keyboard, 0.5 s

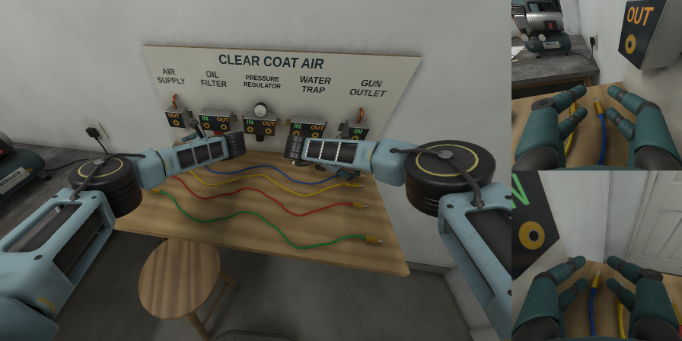R 321 410 433, 93 36 8, 9 0 -100, 28, tips 19 -22 131, 19 22 131, -19 22 131, -19 -22 131. L -252 410 521, -86 36 37, 40 0 92, 28, tips 19 22 131, 19 -22 131, -19 -22 131, -19 22 131. Base. Head 4 45. Camera 469, 0 71 71, 100 0 0

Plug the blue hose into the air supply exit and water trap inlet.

R> x1 L> s1
